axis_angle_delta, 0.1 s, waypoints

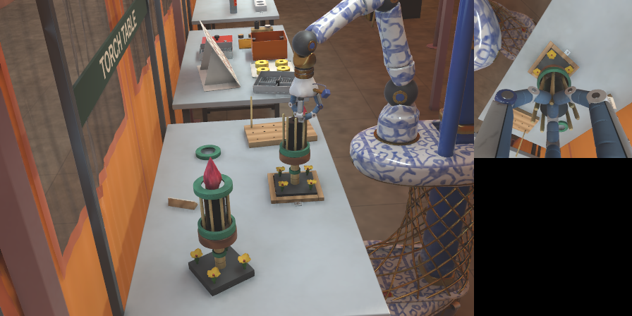R 418 154 277, 1 -1 -100, 99 17 1, 2, tips 0 -12 132, 9 4 132, -6 3 132. Base. Camera 618 1648 985, 1 -87 -49, -100 2 -6

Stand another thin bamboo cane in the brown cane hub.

position: 0.0 0.0 -0.7; rotation: -1.00 -0.07 0.05 0.6; gripper: 0.0; thumb: 0.0 0.8 -0.5; index: -1.1 -0.7 -0.9; middle: 1.0 -0.7 -0.9
base: 0.0 0.0 0.0
